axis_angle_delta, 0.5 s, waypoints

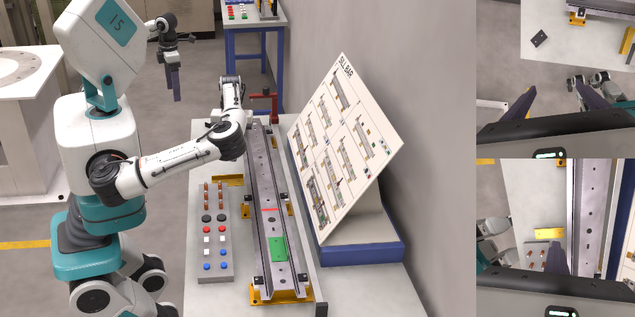R 448 -4 114, 0 0 -100, 89 -45 0, 0. L 339 353 213, 0 0 -100, 0 -100 0, 102. Base. Camera 43 -1280 982, 26 79 -55, 94 -33 -3

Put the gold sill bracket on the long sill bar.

right position: -0.5 1.5 -1.7; rotation: 0.00 0.00 -1.00 30.5; gripper: 2.4
left position: 0.0 0.0 0.0
base: 0.0 0.0 0.0
